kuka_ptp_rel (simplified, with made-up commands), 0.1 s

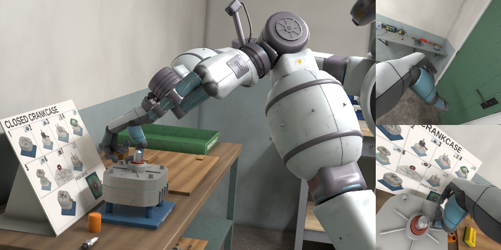R joints 122 25 -101 100 55 -79 92, 787 26 981, 0 1 -100, 98 -18 0, 10, tips 25 37 133, 27 80 136, 8 55 93. L joints 36 56 33 139 25 -115 108, 532 589 1232, 79 5 -61, 9 -100 4, 68, tips 21 2 153, 21 -118 155, 9 -54 93. Torso joints 443. Base. Camera 272 1553 1380, 21 -96 -17, -97 -23 7

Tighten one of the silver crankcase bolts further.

R: PTP_REL {A1 0.19, A2 0.99, A3 -0.03, A4 0.44, A5 0.08, A6 2.85, A7 -3.90}
R: GRIP(9.9)
L: PTP_REL {A1 0.22, A2 0.14, A3 -0.04, A4 0.02, A5 0.13, A6 -0.14, A7 0.06}
L: GRIP(67.8)
SET_torso({t1 -1.0})
